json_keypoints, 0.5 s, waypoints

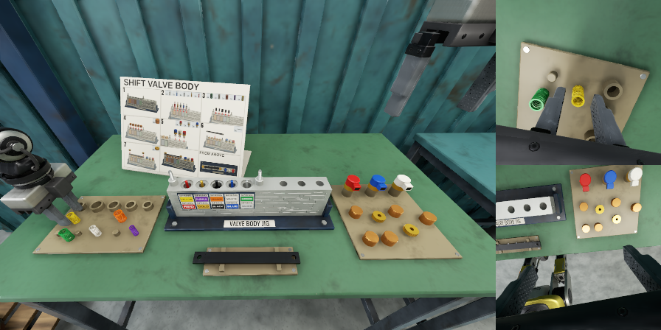R 350 -307 333, 0 0 -100, 0 -100 0, 110. L 469 389 41, 0 0 -100, 99 -13 0, 34. Base. Head -8 40. Camera 124 -11 440, 76 -10 -64, -13 -99 0
{"right": {"points": [350.2, -307.3, 452.7, 349.9, -242.3, 332.8, 350.2, -372.3, 332.7]}, "left": {"points": [469.6, 388.9, 160.6, 496.3, 385.5, 40.5, 442.7, 392.4, 40.6]}, "base": [0.0, 0.0, 0.000], "head": [-0.135, 0.696]}

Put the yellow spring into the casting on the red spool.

{"right": {"points": [350.3, -307.4, 452.6, 350.2, -242.4, 332.6, 350.4, -372.4, 332.6]}, "left": {"points": [469.0, 389.9, 167.5, 479.4, 387.8, 47.5, 459.5, 390.2, 47.4]}, "base": [-0.7, -0.1, 0.000], "head": [-0.143, 0.691]}
